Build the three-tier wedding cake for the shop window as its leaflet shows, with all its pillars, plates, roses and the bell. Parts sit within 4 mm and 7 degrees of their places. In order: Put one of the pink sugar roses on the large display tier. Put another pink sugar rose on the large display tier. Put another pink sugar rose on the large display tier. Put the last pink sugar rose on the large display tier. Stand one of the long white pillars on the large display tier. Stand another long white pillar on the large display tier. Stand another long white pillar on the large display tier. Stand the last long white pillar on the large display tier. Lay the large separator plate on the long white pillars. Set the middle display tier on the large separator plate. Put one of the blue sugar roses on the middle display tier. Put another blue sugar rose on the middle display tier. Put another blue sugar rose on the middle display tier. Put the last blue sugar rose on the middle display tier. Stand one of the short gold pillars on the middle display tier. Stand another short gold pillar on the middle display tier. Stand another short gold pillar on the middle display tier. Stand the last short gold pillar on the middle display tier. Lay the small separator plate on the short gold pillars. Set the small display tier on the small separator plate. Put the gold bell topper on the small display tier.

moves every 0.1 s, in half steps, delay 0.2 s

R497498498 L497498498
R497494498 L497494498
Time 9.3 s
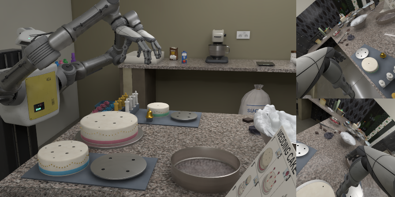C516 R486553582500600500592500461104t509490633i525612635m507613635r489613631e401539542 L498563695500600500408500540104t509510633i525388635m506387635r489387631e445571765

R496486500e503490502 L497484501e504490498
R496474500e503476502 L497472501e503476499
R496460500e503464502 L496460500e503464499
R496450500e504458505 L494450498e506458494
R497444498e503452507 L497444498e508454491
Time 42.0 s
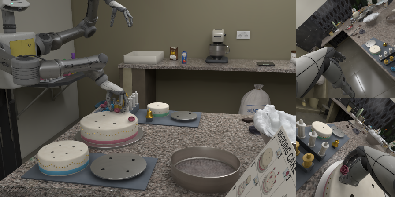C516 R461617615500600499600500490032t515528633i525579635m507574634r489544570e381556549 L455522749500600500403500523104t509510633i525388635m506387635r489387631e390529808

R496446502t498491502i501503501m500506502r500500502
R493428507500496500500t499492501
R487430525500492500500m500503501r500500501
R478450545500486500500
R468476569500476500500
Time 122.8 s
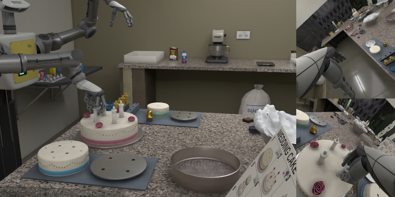C516 R441609582500600500596500474030t515526634i526572635m507573635r489545565e353547529 L455522748500600500403500523104t509510633i525388635m506387635r489387631e391530808

Rr500500503
hold
Rr500500501
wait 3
Lr500509501
Lr499540495
Li501500500r500566467
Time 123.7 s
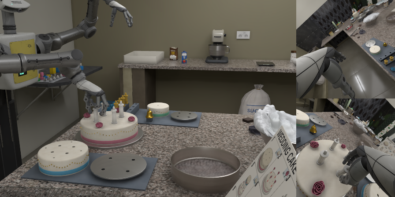C516 R441609581500600500596500474038t514524634i526578635m507578635r489544571e353547529 L455522749500600500403500523104t509510633i525388635m506387635r489388632e391530808

Lr500557446
Lr502528451
Lr501506474
Lr501500490
Lr500500495
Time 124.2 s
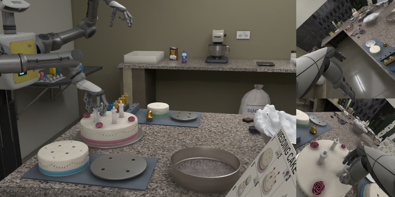C516 R441609581500600500596500474038t514524634i526578635m507578635r489544571e353547529 L455522749500600500403500523104t509510633i526388635m506387635r489457577e391530808

R498492499t499496500i500504500m500504500 L499500494t501495501i500504501m500503500
R498480499t499493500i500507500m500508500 L501504484t501493501i500506501m500505500e509500494
R498458499t498490500i500510500m500510500 L504514467e511494490
R497434501t498489500i500511500m500511500 L510524447498498499500t501496500i500504500m500505500e522500483
R502420497502500501500t498488500i500511500m500511500 L517536425497496501500t500499500i500501500m501500500
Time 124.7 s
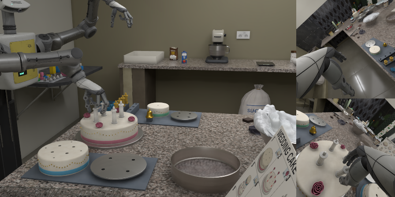C516 R442605581500600500596500474051t513518634i526584635m507585635r489544571e353545528 L456523745500600500403500523095t510504634i526393636m506392635r489457572e392529807

R514420490t498488500i500511500m500511500 L522546402497496501500t500493501i500502500m500504500r500499498
R536438478504500500500t498489500i500511500m500511500 L527552387496496500500t500500499i500499500m500501500r500500499e567516443
R559466464506502499500t499492500i500508500m500508500 L527556382496496500500t500499500e561510442
R581490452508504498500i500505500m500505500 L526556381496496500500t500491500i500505500m500505500r500500499
R600504440511504498500 L526556381496496500500t500501500i500500499m500501500r500500501
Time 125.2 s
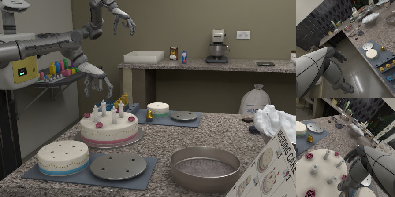C516 R449588578500600502596501473085t510500634i526602636m507602635r489544571e354540530 L463536721499600498402499519089t510500634i526394636m507395635r489457571e406532795

R606512437510504495500 L527558380496494500500t500501500i500498500
R600516440509504494500 L529558381496494500500t499506499i500498499r500500501
R582516450508504495500 L526558381496496500500i500501500
R563514460505504496500 L525556383496496500500
R546512472503502495500 L525556386496496500500t500501500
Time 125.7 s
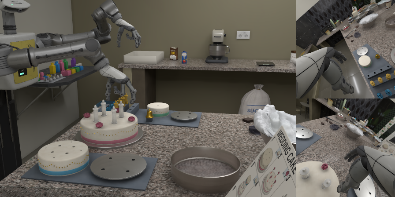C516 R474591563501599512595503470089t510499634i526604636m507604635r489544571e367546537 L471551689498600495401499514088t510501634i526396635m507396635r489457572e424540773

R528508482 L526556384494494498500
R514504492 L526558384
R504500498499502497500 L527558382496496500500
L528556385496494500500e514524395
L528558385494494498500
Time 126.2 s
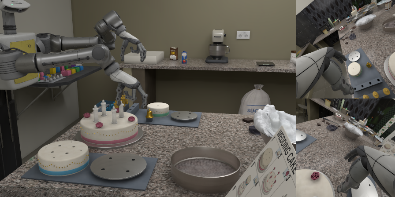C516 R482593559503599514595502469089t510499634i526604636m507604635r489544571e371549540 L479566658497600492401498511089t510502634i526396635m507396635r489457571e433548746

L530558386495494497500
L530558386495496497500
L527552394495496497500
L524548406494496498500
L521538423496496500500
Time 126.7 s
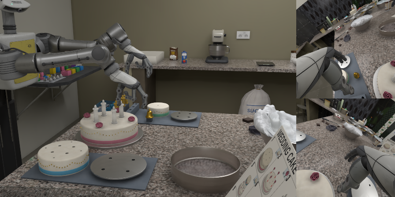C516 R482594559503599514595501469089t510499634i526604636m507604635r489544571e371549540 L487581628497599489400498506089t510502634i526396635m507396635r489457571e433554717

L517530440497496498500
L512522458
L506514475497498498500
L504506490
hold
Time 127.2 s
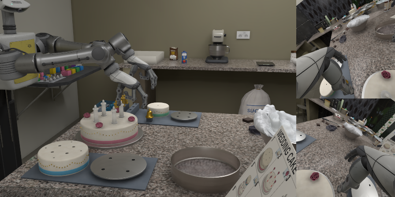C516 R482594559503599514595501469089t510499634i526604636m507604635r489544571e371549540 L491589612498599487400498504089t510502634i526396635m507396635r489457571e429555700

hold
hold
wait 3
R498496506 L497496505
L496496507
hold
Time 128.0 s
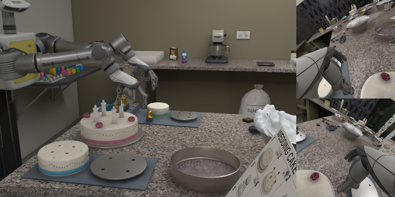C516 R482594559503599514595502469089t510499634i526604636m507604635r489544571e371549540 L492589611498599487400499504089t510502634i526396635m507396635r489457571e429556700

hold
hold
hold
L498496503 B499496502
B498489503
B497482505
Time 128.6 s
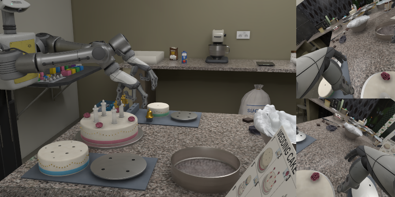C516 R482593559503599514595502469089t510499634i526604636m507604635r489544571e371548540 L491589612498599487400499504089t510502634i526396635m507396635r489457571e429556700

B497475507
B496468509
B495462511
B494457512
B494451514
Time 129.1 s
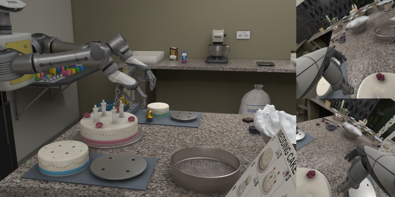C516 R481593552503599514596502471089t510499634i526604636m507604635r489544571e370548528 L489589605498599486400499501089t510502634i526396635m507396635r489457571e423556690

B493446515
B493442516
B492438517
B492435518
B492433519
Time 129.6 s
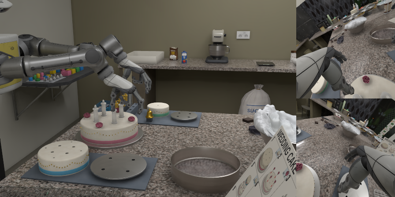C516 R478593536502599514597501476089t510499634i526604636m507604635r489544571e369548505 L483589589499599486400499496089t510502634i526396635m507396635r489457571e413556670

B492432519
B491431520
B491431520
B492432519
B492434518
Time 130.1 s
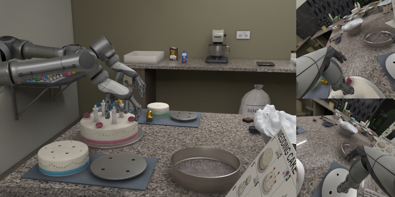C516 R476593515501599514599502483089t510499634i526604636m507604635r489544571e369548477 L477589568500599487401499489089t510502634i526396635m507396635r489457571e402556644

B492436518
B492439517
B493443516
B493447515
B494451514
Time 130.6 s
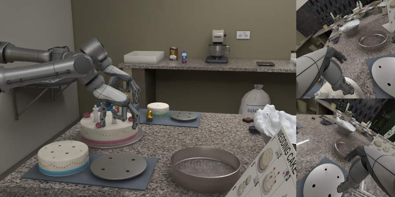C516 R475593495500599514599502490089t510499634i526604636m507604635r489544571e371548450 L473589548501599487402499483089t510502634i526396635m507396635r489457571e393556620

B494457512
B495463510
B496470509
B497476507
B498483505
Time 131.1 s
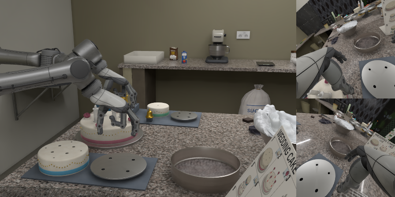C516 R475593481499599514600502494089t510499634i526604636m507604635r489544571e373548433 L471589534502599487402499478089t510502634i526396635m507396635r489457571e388556603

B499490503
hold
hold
hold
hold
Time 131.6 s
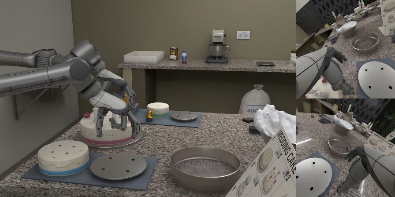C516 R476593477499599514600502496089t510499634i526604636m507604635r489544571e374548429 L471589530502599487403499477089t510502634i526396635m507396635r489457571e387556600

hold
hold
hold
hold
hold
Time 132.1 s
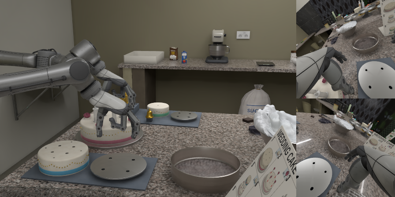C516 R476593477499599514600502496089t510499634i526604636m507604635r489544571e374548429 L471589530502599487403499477089t510502634i526396635m507396635r489457571e387556599

hold
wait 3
R496506502 L496508502
R496520502 L496524502
R497540505 L497548505
R497558505 L497570505
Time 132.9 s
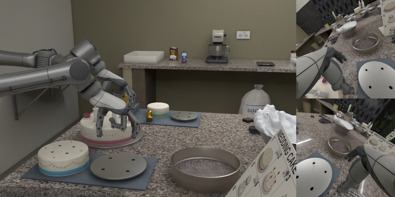C516 R476595478499599514600501496089t510499634i526604636m507604635r489544571e374549429 L471590531502599487403499477089t510502634i526396635m507396635r489457571e387557600

R496574507 L496588507
R496578507 L496594507
R496568507 L496582507498500499500e491544499
R497554505 L497566505e490534496
R495534504 L497542505e494522494
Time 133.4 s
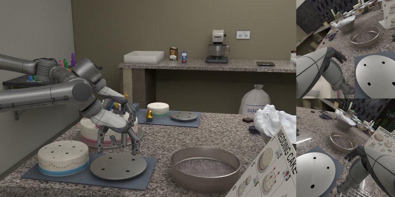C516 R475612479499599514600502496089t510499634i526604636m507604635r489544571e374558430 L470610531501599487403498477089t510502634i526396635m507396635r489457571e385570601

R496520502 L495526504
R496508502
L496500502
hold
hold
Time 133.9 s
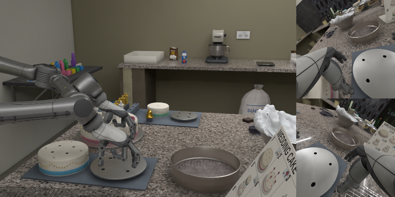C516 R475619479499599514600502496089t510499634i526604636m507604635r489544571e374561430 L470619532502599486403499477089t510502634i526396635m507396635r489457571e384573601

hold
hold
R497496501 L497498501
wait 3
R499512502 L499512502
R499530502 L499530502
R498542503498502499500 L499544502
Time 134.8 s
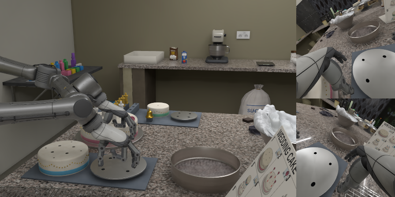C516 R475620479499599514600501496089t510499634i526604636m507604635r489544571e374561431 L470620532502599486403499477089t510502634i526396635m507396635r489457571e384573600

R498546503 L496548502
R496542502 L496544502
R496536502 L496538502
R496526502 L496526502
R496518502 L496514502
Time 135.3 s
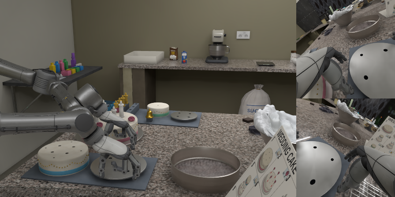C516 R475631479500599514600501495089t510499634i526604636m507604635r489544571e374567432 L471632532502599486403498477089t510502634i526396635m507396635r489457571e382580598

R498506503 L497506501
R497498505 L498500499
R496496510 L497498493
R496496514 L498496489
R495496518 L499498487
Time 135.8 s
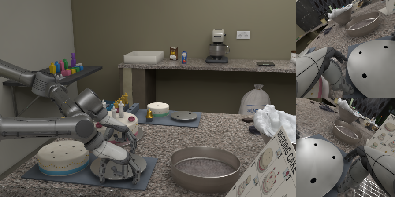C516 R475634480500599514600501495089t510499634i526604636m507604635r489544571e374568433 L471634531502599486403499477089t510502634i526396635m507396635r489457571e381581597

R496496517 L499498487
R496498514 L498498492
R497498512 L497496493
Ri500499500 L497496493
hold
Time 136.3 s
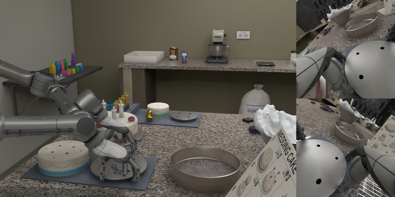C516 R475634482500599513600501495090t510498634i525605635m507604635r489544571e375568434 L471634528502599486403499477090t510503634i525396635m507396635r489457571e381580594

R496494510i501498500 L496494495t500498500
R496490510 L496490495i501501500
R496484510i502497500 L496482495e502486489
R496478510 L495476497t500497501
R496472510t500501500 L495472497
R496470510i502496501 L495472497
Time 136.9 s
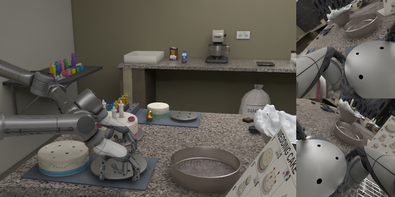C516 R475632482500599513600501495090t510498634i525605635m507604635r489544571e375566434 L471632528502599487403499477091t510503633i525396635m507396635r489457571e382578595

R497470508 L496472495
R496474510t500502499 L496474495t501496500
R496478510t500502500i502496501 L496478495
R496484510 L496482495
Ri502495501 Li502502500
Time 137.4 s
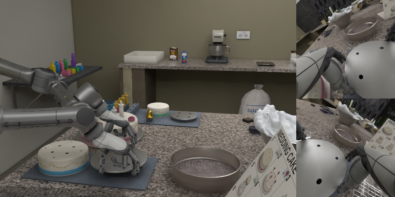C516 R475627482500599513600501495090t510498633i525605635m507604635r489544571e375563433 L471627528502599486403499477090t510502634i525396635m507396635r489457571e383576595

R496494510t500502500
Ri502495501
Rt500503500
R495494511i502495501 L497494498t501496501i501503501
R495488511 L495488497
R495480511t500502501i502494501 L495480497
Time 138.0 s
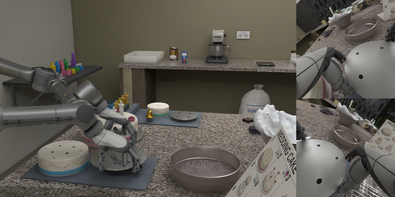C516 R475625482500599513600501495090t510498633i525605635m507604635r489544571e375563432 L471625528502599486403499477090t510502633i526396635m507396635r489457571e383576595

R496468514 L497468498
R495454518 L495454504t501495501
R492442531i503494501 L493442515
R488436542 L490438527498500499500e510470530
R484440559t500503500i502493501 L488442542498502499500i501503501
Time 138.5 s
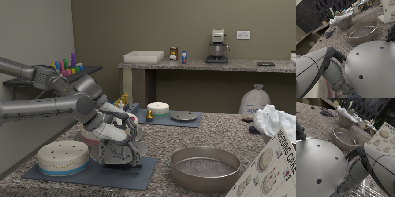C516 R475617484500599513600501494090t510498634i525604635m507604635r489544571e375559432 L471617530502599486403499477090t510502634i526396635m507396635r489457571e384572599

R482450569502502501500i502493501 L486448552
R481456575 L486456560500502500500
R481458575500500500500t501504501 L486458560t501494501
R479458574500500500500 L486460560499502502500
R479458574502502501500 L485460561499502502500
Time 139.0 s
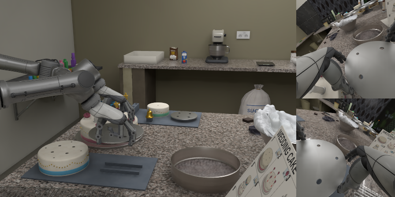C516 R471605498500599513600501492090t510498634i526604635m507604635r489544571e378552436 L468605544503599487402500479090t510502634i525396636m507396635r489457571e384568615

R479458577502502501500 L485460561499502502500e494482553
R479458577 L485458561t500495501i501501500m500502500e492480554
R479462577500500500500i502493501 L485460561500502500500t500492501i500503500m500504500r500500497e490480553
R478464579 L484464563500502500500t500491501m500505500
R478468579500502500500 L485468564t500490501i500504501r500500497
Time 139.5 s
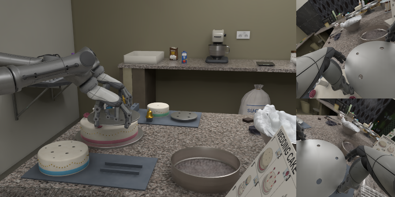C516 R467596515501599513600501490089t510498634i526604635m507604635r489544571e383546444 L465596561502599486402499481089t510502634i525395636m507398635r489457571e382564631

R477472580i502492501 L484472566499502502500t500492501r500500497
R476478582502502501500 L483478567t500494500i501503500r500500497
R477482585e520498558 L483484567498502499500t500496500m500499500r500500497
R477488585501500498500e521506561 L485488569498502499500t500497500i501502500m500498500r500499498
R475490584501502498500e520500565 L485492569499502502500t500497500r500499500
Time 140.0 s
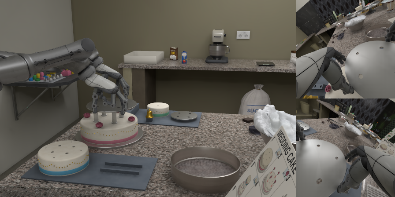C516 R462590533501599513599501488089t510498634i526604635m507604635r489544571e388543456 L461590579502599486401500484087t510501634i525395635m507401635r489457566e375562647

R476494582e517496566 L483494567499502502500r500499502
R476496582e516500567 L483496567500502500500t500497500i501501500m500499500r500500503
R478494583502502501500t501504500e514500571 L483494567500502500500
R476498579 L483498565t500497501r500501502
R477506573 L485506557499502502500m500499500
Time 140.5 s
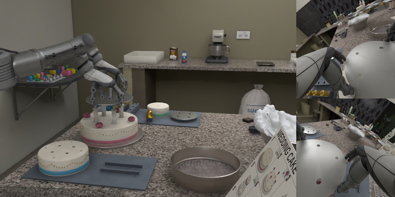C516 R457590552501599513599501485089t510498634i526604635m507604635r489544571e391542471 L457590599501599486401499486089t510502633i524395635m507399635r489456568e366562661

R482514562501500498500 L487514546
R485520545 L491520532t500497500r500500501
R490522531 L493522519498500499500
R492518521 L494518506
R491512514 L496510500
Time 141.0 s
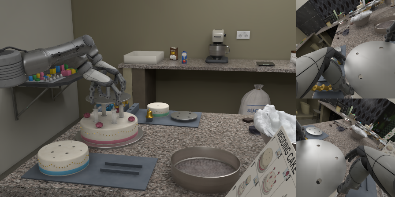C516 R454594565502599513599500484089t510498633i526604635m507604635r489544571e393543481 L455594611501599486401499488090t510503633i524395635m507398635r489456569e359563669

L496504495
Lr500500501
hold
R494496506500500500500t501505501
Ri501492501
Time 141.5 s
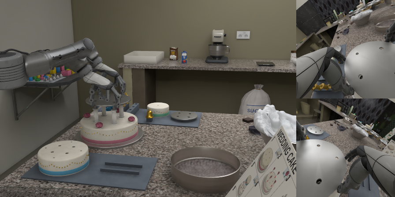C516 R454596566502599513599500484089t510498633i526604635m507604635r489544571e393544482 L454596612501599486401499488090t510503633i524395635m507398635r489456570e358564670

hold
R495498504 L496498491
R494504501 L497504486
R494512498 L498512485
R496516500t501505501 L497516486
